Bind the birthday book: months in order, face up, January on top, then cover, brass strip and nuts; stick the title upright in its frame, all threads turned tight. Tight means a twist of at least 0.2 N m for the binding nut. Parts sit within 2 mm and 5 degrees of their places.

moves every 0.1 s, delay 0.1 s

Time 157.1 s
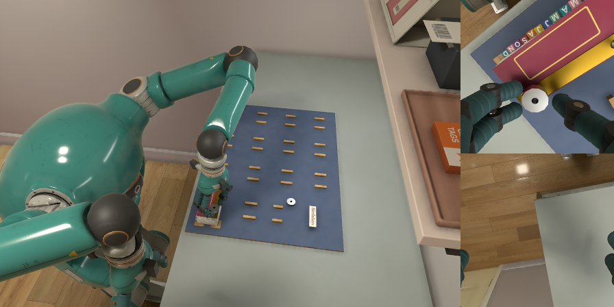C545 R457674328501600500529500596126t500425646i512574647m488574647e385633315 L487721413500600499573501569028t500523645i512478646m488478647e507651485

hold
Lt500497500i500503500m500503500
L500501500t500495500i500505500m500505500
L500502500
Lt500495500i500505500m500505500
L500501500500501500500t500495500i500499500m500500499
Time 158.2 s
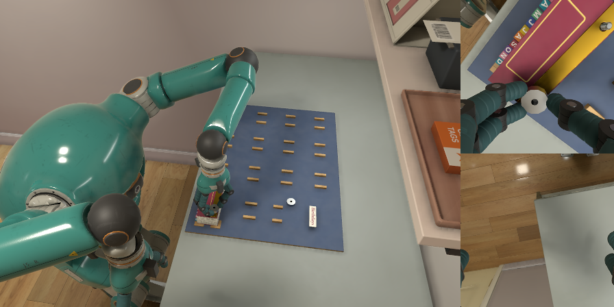C545 R457674328501600500529500596126t500425646i512574647m488574647e385633315 L487721413500600499592500540017t500517645i512483646m488483646e508653484

L500500498500559500500i500512496m500512496
L500500498500559500500
L500500499500559500500
L500500499500559500500e503510498
L499500499500559500500
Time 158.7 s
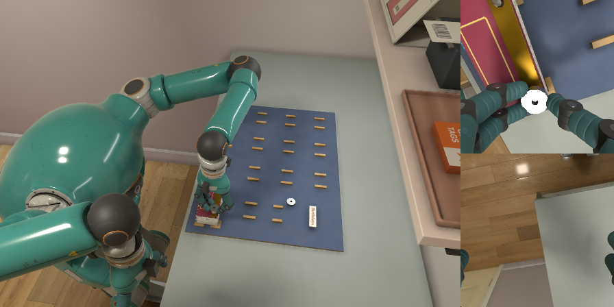C545 R457674328501600500528500596126t500425646i512574647m488574647e385633315 L487721412499600499578500437016t500517645i512483646m488484646e510659484

L499500499500559500500
L499500499500559500500e502507499
L499500500499559500500
L499500500499559500500
L499500500500560500500
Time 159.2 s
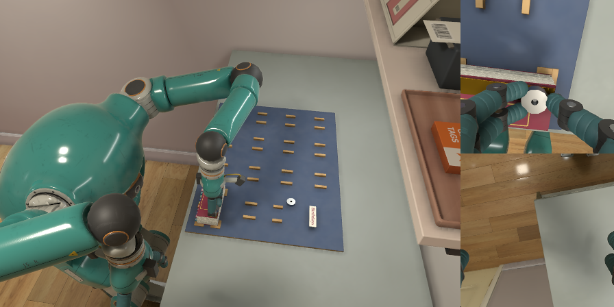C545 R457674328501600500529500596126t500425646i512574647m488574647e385633315 L486721412500600499479499402016t500517645i512483646m488484646e511664483

L499500500500559499500e501506498
L499500501500558500500
L499500501500560500500
L500500501500560500500e501508499
L500500501500559500500
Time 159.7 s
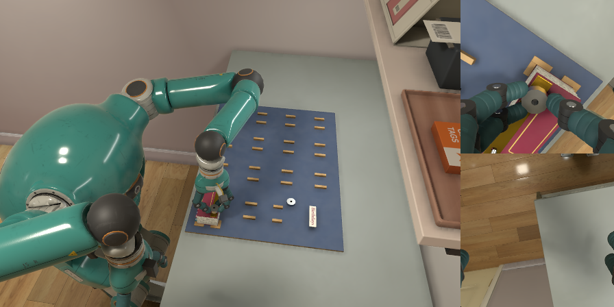C545 R457674328501600500528500596126t500425646i512574647m488574647e385633315 L486721412500600499407500464016t500517645i512484646m488484646e512669482

L500500501500559500500
L500500501500559500500e501507500
L500500501500560500500
L501500501500559500500
L501500501500559500500e501508500
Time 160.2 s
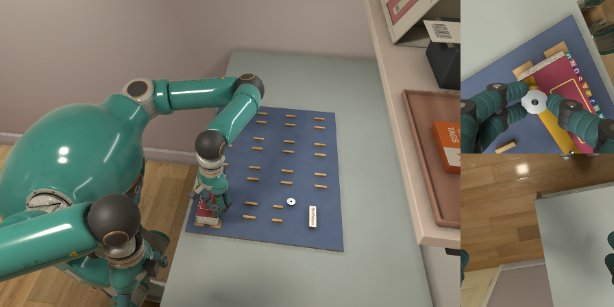C545 R457674328501600500529500596126t500425646i512574647m488574647e385633315 L486721413500600499435501576016t500517645i512484646m488484646e513673482

L501500500500557500500
L501500500501548500500
L501500500501535500500e500501499
L500500500500520500500
hold
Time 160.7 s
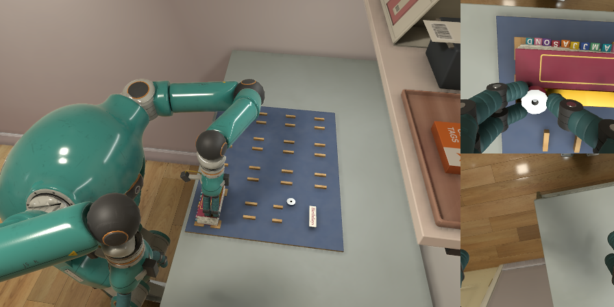C545 R457674328501600500528500596126t500425646i512574647m488574647e385633315 L486721413500600499517501599016t500517645i512484646m488484646e513677482

L500500500
hold
Lt500488495i500510497m500510497
Lt500495498i500504499m500504499
L500499500t500501500i500499500m500499500
L500499500500491500500t500502500i500498500m500498500
L500500500500478500500t500503500i500497500m500497500
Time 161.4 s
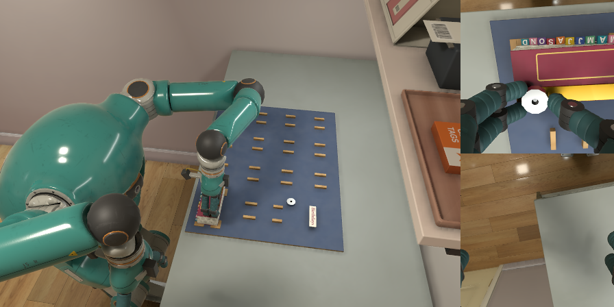C545 R457674328501600500529500596126t500425646i512574647m488574647e385633315 L486721413500600499528501596018t500518645i512483647m488483647e513676482

L499500500500463500500t500503500i500496500m500496500
L499500500500451500500t500503500
L499500499500445500500i500498500
L499500499500444500500e499490501
L499500499500445500500t500501500
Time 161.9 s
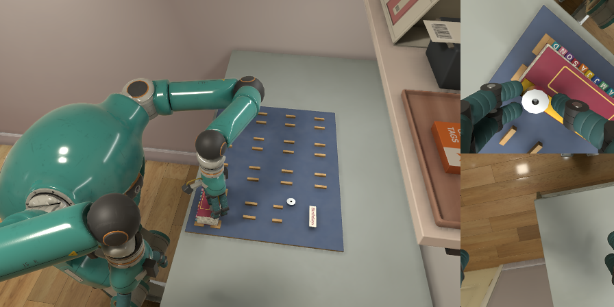C545 R457674328501600500528500596126t500425646i512574647m488574647e385633315 L486721413500600499448501585027t500522645i512478647m488478647e513675482

L499499499500445500500
L500500500500444500500
L500500499500444500500
L500500499500444500500e499491501
L500500499500445500500
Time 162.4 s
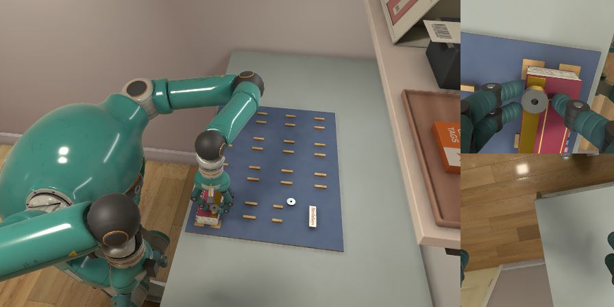C545 R457674328501600500528500596126t500425646i512574647m488574647e385633315 L486721412500600499400500498028t500523646i512478647m488478647e512670482

L501499499500444500500
L501500499500445500500
L501500499500445500500e498489502
L501500500500445500500
L501499500500444499500
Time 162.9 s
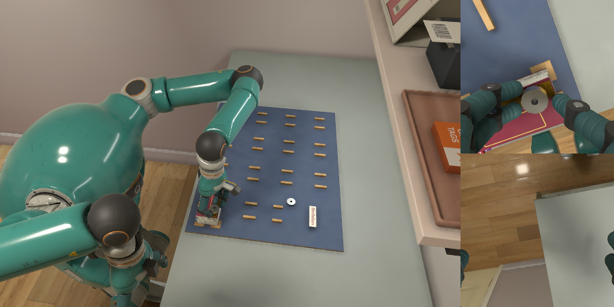C545 R457674328501600500529500596126t500425646i512574647m488574647e385633315 L486721412500600499451499413028t500523646i512478647m488478647e511666483

L501500500500444500500
L501500500500444500500
L501500500500444500500e497489501
L501500500500445500500
L501500501500445500500
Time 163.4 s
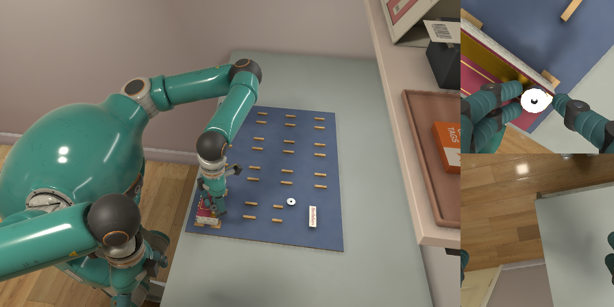C545 R457674328501600500529500596126t500425646i512574647m488574647e385633315 L487721412500600500551500414028t500523646i512478647m488478647e510661483

L500500501500445500500
L500500501500445500500
L500500501500445500500e496487503
L500500501500444500500
L500499501500444500500
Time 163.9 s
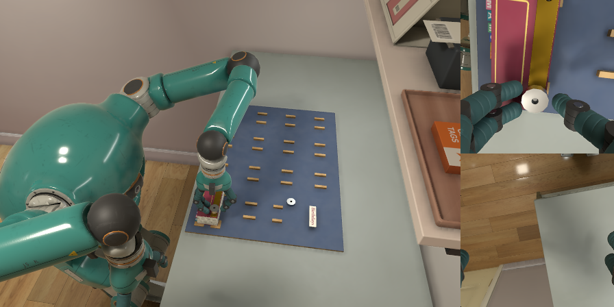C545 R457674328501600500528500596126t500425646i512574647m488574647e385633315 L487721412500600499600500490028t500523646i512478647m488478647e509656484

L499500501500446500500
L499500501500455500500
L500500501500467500500
L500500500500481500500
hold
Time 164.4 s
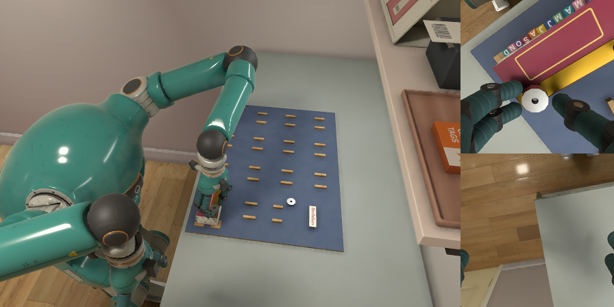C545 R457674328501600500528500596126t500425646i512574647m488574647e385633315 L487721413500600499571501570028t500523646i512478647m488478647e507651485

hold
L500500500500501500500t500497500i500504500m500504500
L500501500500502500500t500495500i500505500m500506500
Lt500495500i500505500
L500501500500502500500t500495500i500505500m500506500
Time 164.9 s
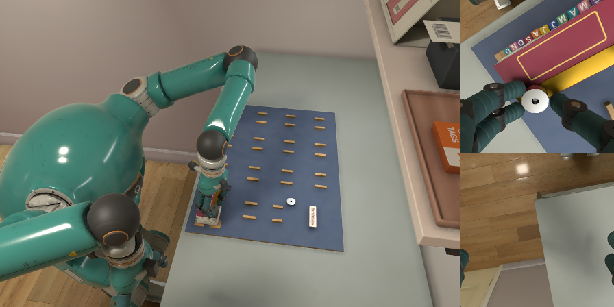C545 R457674328501600500529500596126t500425646i512574647m488574647e385633315 L487721413500600499568501573021t500520646i512481647m488482647e507651484

L500500500500512500500t500499500i500501500m500502500
L500500500500525500500t500494498i500505498m500505498e501502501
L501501500500541500500t500488495i500510496m500509496
L501500499500553500500t500484493i500513495m500512495
L501500499500558500500m500512495
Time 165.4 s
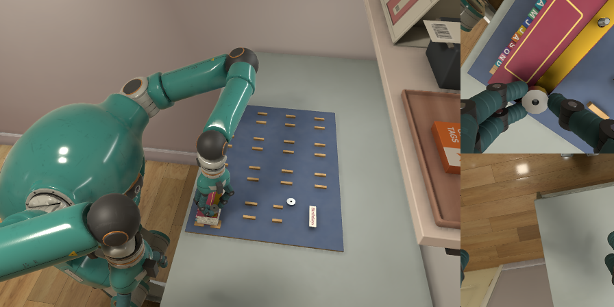C545 R457674328501600500528500596126t500425646i512574647m488574647e385633315 L487721413500600499594501535017t500517645i512483646m488484647e507653484

L500500499500559500500t500484493i500513495m500513495e503509498
L500500499500559500500
L500500499500559500500
L500500499500559500500
L499500499500559500500e502507498
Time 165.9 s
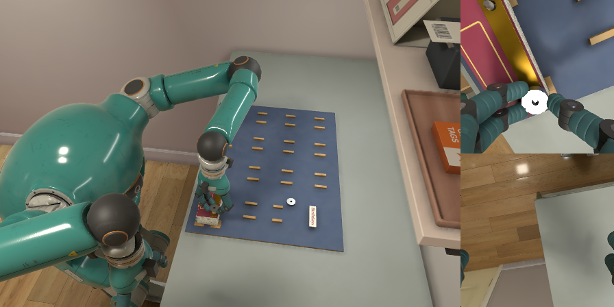C545 R457674328501600500528500596126t500425646i512574647m488574647e385633315 L487722412499600500573500432016t500517645i512484646m488484646e510659484

L499500499500559500500
L499500499499559500500
L499500500499560500500
L499500500500560499500e502508499
L499500500500559499500
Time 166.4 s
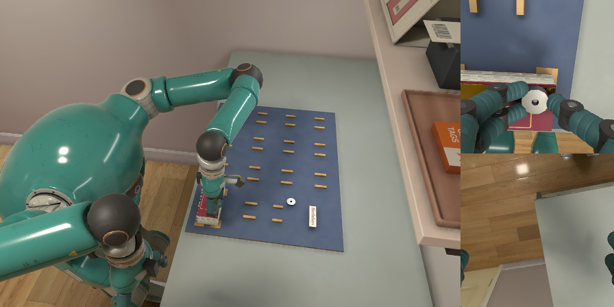C545 R457674328501600500528500596126t500425646i512574647m488574647e385633315 L486722412500600499483499401016t500517645i512484646m488484646e511664483

L499500500500559500500
L499500500500559500500e501507498
L499500500500559500500
L499500501500559500500
L499500501500559500500e501507500
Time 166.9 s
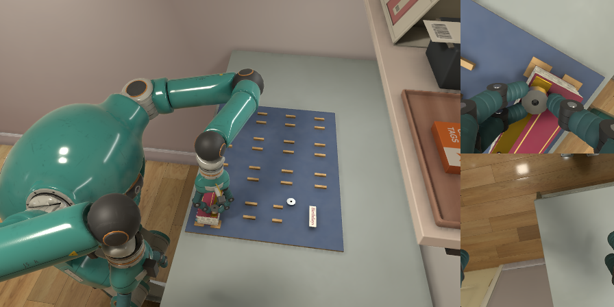C545 R457674328501600500528500596126t500425646i512574647m488574647e385633315 L486722412500600499402500482016t500517645i512484646m488484646e512669483

L500500501500559500500
L500500501500560500500
L500500501501559500500
L500500501501559500500e501505500
L501500501500559500500
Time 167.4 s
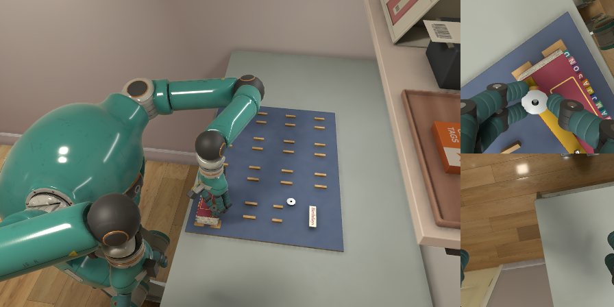C545 R457674328501600500529500596126t500425646i512574647m488574647e385633315 L486722413500600499440501580016t500517645i512484646m488484646e513674482

L501500501500558500500
L501500500500548500500
L501500500500534500500
L501500500500518500500
L500500500
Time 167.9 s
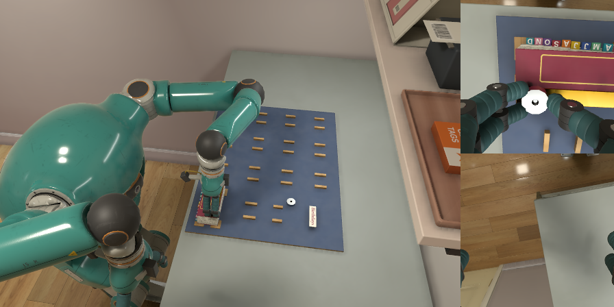C545 R457674328501600500528500596126t500425646i512574647m488574647e385633315 L486722413500600499520501598016t500517645i512484646m488484646e513677482

hold
hold
L500499500t500492497i500506498m500506498
L500499500500499500500t500501500i500501500m500501500
L500499500500489500500t500502500i500499500m500499500
L500499500500476500500t500502500i500497500m500497500e499492500
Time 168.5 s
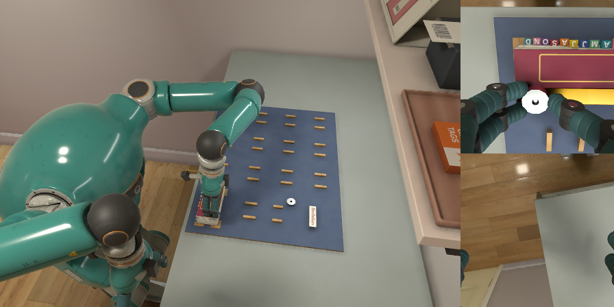C545 R457674328501600500528500596126t500425646i512574647m488574647e385633315 L486722413500600499521501598017t500518645i512483647m488484647e513677482

L499499500500462500500t500503500i500496500m500496500
L499499500500451500500
L499500500500446500500
L499500499500444500500m500498500
L499500499500444500500t500501500i500499500
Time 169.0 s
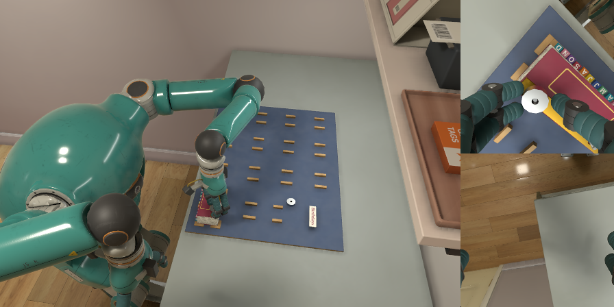C545 R457674328501600500528500596126t500425646i512574647m488574647e385633315 L486721413500600499441501581026t500522645i512479647m488479647e513674482

L500500499500445500500e499491501
L500500499500445500500
L500500499499444500500
L500500499500444500500
L501500499500444500500e498490500
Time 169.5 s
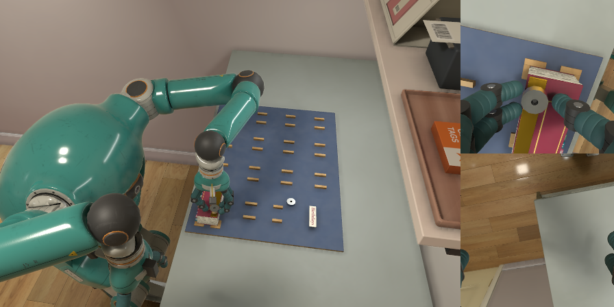C545 R457674328501600500528500596126t500425646i512574647m488574647e385633315 L486721412500600499401500490027t500523645i512478647m488478647e512670482

L501500499500445500500
L501500500500445500500
L501500499500444500500
L501499499499444500500e498491502
L501500500500444500500
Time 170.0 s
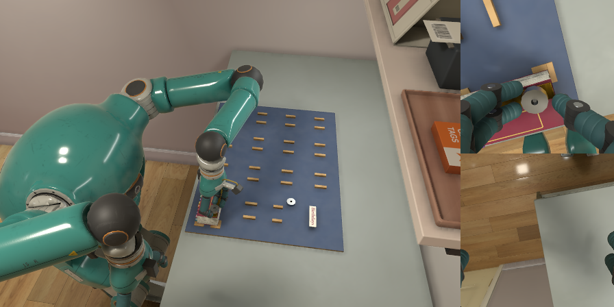C545 R457674328501600500529500596126t500425646i512574647m488574647e385633315 L486721412500600500450500414028t500523645i512478647m488478647e511666483

L501500500500444500500
L501500500500444500500e497489501
L501499501500445500500
L501500501500444500500
L500500501500444500500
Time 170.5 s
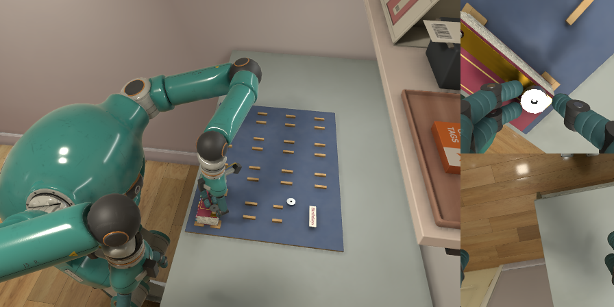C545 R457674328501600500528500596126t500425646i512574647m488574647e385633315 L487721412500600499558500419028t500523645i512478647m488478647e510660483

L500500501500445500500
L500500501500445500500e496488501
L500500501500444500500
L500499501500444500500
L500500501500445500500
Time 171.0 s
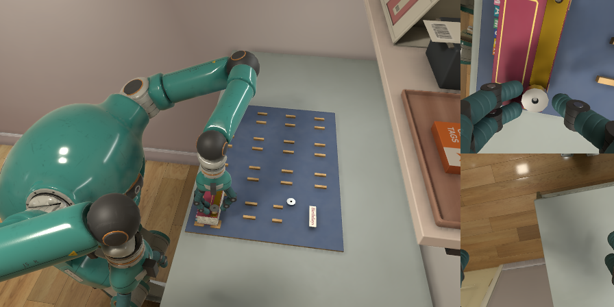C545 R457674328501600500528500596126t500425646i512574647m488574647e385633315 L487721413500600499600500499028t500523645i512478647m488478647e508655484

L500500501500446500500
L499500501500456500500e496489501
L499500500500468500500
L499500500500482500500
L500500500
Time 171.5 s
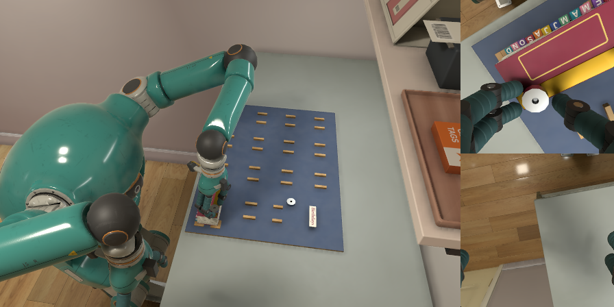C545 R457674328501600500528500596126t500425646i512574647m488574647e385633315 L487721413500600500565500576028t500523645i512478647m488478647e506650484

hold
hold
L500501500t500496500i500505500m500505500
L500502500t500495500m500506500
Li500505500
L500500500500503500500t500495500i500505500m500506500
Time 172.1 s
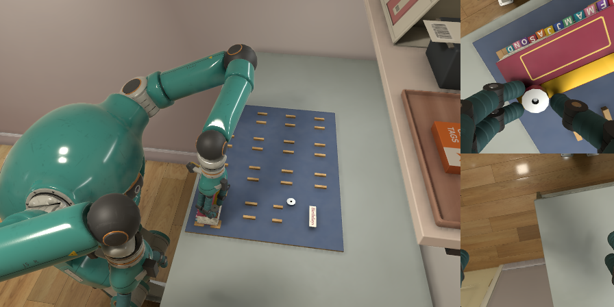C545 R457674328501600500529500596126t500425646i512574647m488574647e385633315 L487721413500600500562500579024t500521645i512480647m488480647e506650484

L500500500500513500500t500497499i500503499m500503499
L501500500500525500500t500491497i500507497m500507497
L501500500500541500500t500486494i500511495m500511495
L501500499500552500500t500484493i500513495m500512495
L501500499500557500500t500484493m500513495e503509498
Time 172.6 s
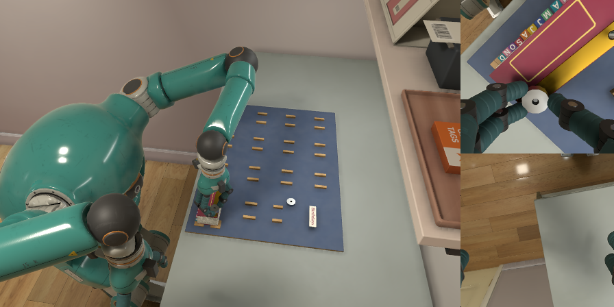C545 R457674328501600500529500596126t500425646i512574647m488574647e385633315 L487722413500600499586500551017t500518645i512484646m488484647e507653484

L500500499500560500500
L500500499500560500500
L500500499500559500500
L500500499500558500500e502507498
L500500499500559500500
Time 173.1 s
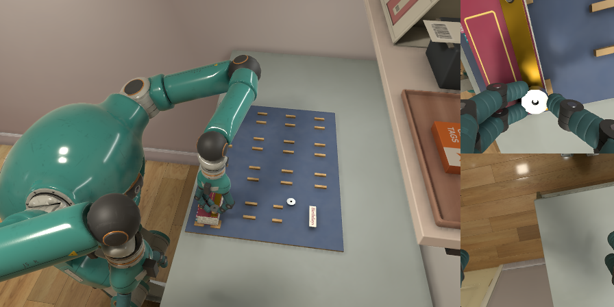C545 R457674328501600500528500596126t500425646i512574647m488574647e385633315 L487722412500600499585500447016t500517645i512484646m488484646e510659484

L499500499500559500500
L499500499500559500500
L499500499500559500500e502508498
L499500500500560500500
L499500500500559500500
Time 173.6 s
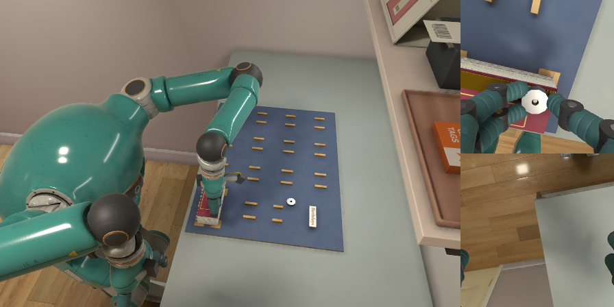C545 R457674328501600500528500596126t500425646i512574647m488574647e385633315 L486722412500600500490500400016t500517645i512484646m488484646e511664483

L499500500500559500500e502508500
L499500500500559500500
L499500501500560500500
L499500501500559500500e501506502
L500500501500559500500
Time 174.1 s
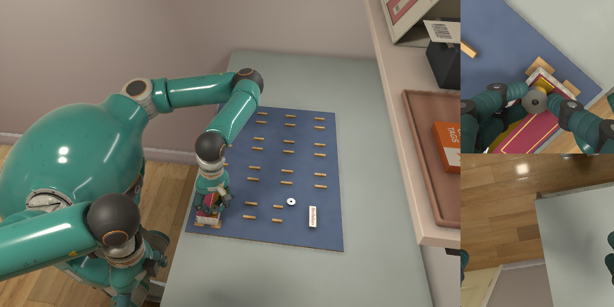C545 R457674328501600500528500596126t500425646i512574647m488574647e385633315 L486722412500600499407500464016t500517645i512484646m488484646e512669482

L500500501500559500500
L500500501500560500500
L500500501500559500500
L500500501500559500500e501506501
L501500501501559500500
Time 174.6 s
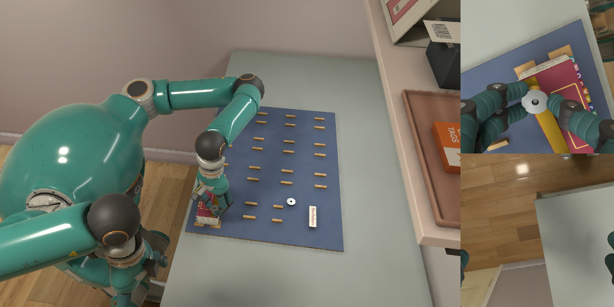C545 R457674328501600500529500596126t500425646i512574647m488574647e385633315 L486722413500600499419501559016t500517645i512484646m488484646e513673482

L501500501501557500500
L501500500500547500500
L501500500500534500500e500502500
L500500500500518500500
L500500500
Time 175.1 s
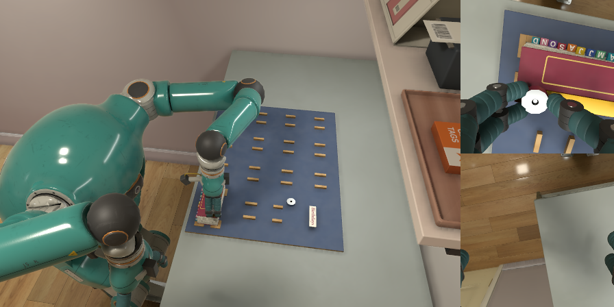C545 R457674328501600500528500596126t500425646i512574647m488574647e385633315 L486722413500600499509501600016t500517645i512484646m488484646e513676482

L500500500500501500500
hold
Lt500488496i500510497m500509497
L500499500t500496499i500503499m500503499
L500499500500498500500t500501500i500499500m500499500
L500499500500488500500t500502500i500498500m500498500
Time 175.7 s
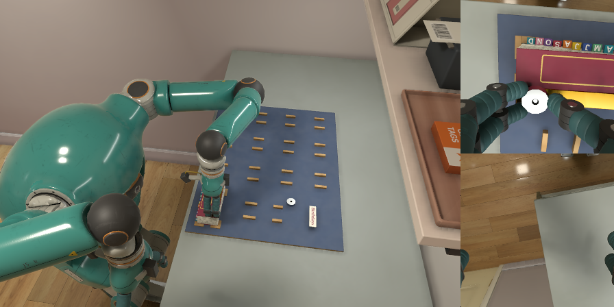C545 R457674328501600500529500596126t500425646i512574647m488574647e385633315 L487722413500600499514501599017t500518645i512483647m488483647e513676482

L499499500500475500500t500503500i500497500m500497500
L499500500500460500500t500503500i500497500m500497500
L499500500500448500500
L499500499500443500500i500498500m500498500e499490501
L499500499500441500500t500501500
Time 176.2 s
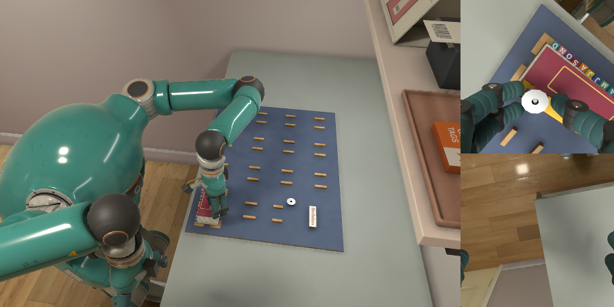C545 R457674328501600500528500596126t500425646i512574647m488574647e385633315 L486721413500600499459501591025t500521645i512480647m488480647e513675482

L500500499500441500500
L500500499500441500500t500501500
L500499499499441500500e499491502
L500500499499441500500
L501500499500441500500
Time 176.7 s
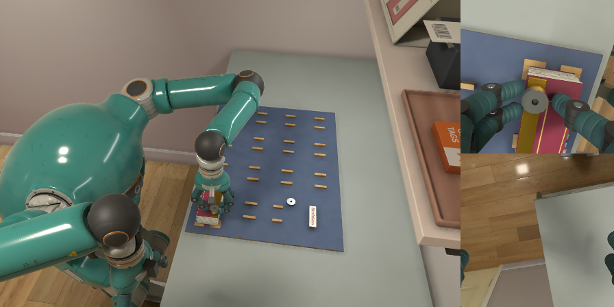C545 R457674328501600500529500596126t500425646i512574647m488574647e385633315 L486721412500600499400500504027t500523646i512479647m488479647e512670482

L501500499500441500500e498490500
L501500499500441500500
L501500500500441500500
L501500500500442500500
L501500500500442500500e497488501
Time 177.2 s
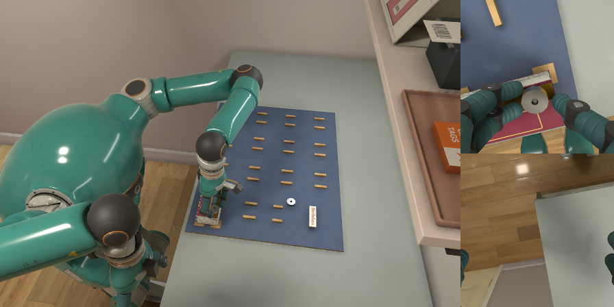C545 R457674328501600500528500596126t500425646i512574647m488574647e385633315 L486722412500600500461500408027t500523646i512479647m488479647e511665483

L501499500499441500500
L501499501500441500500
L501500501500442500500
L501500500500441500500
L500500501500441500500e497489502
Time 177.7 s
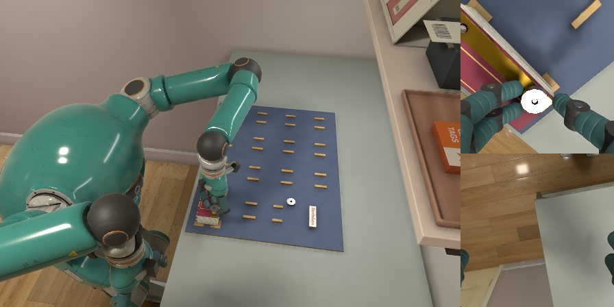C545 R457674328501600500528500596126t500425646i512574647m488574647e385633315 L487721412500600499556500417027t500523646i512479647m488479647e510660484

L500500501500442500500
L500500501500442500500
L500500501500443500500e496489501
L500500501500454500500
L499500501500467500500
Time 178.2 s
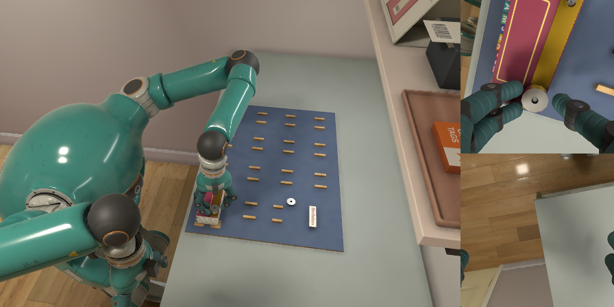C545 R457674328501600500529500596126t500425646i512574647m488574647e385633315 L487721413500600500598500520027t500523646i512479647m488479647e508654484

L500500500500482500500
L500500500
L500500500500499500500
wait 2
L500501500t500496500i500504500m500505500
Lt500495500i500505500m500506500
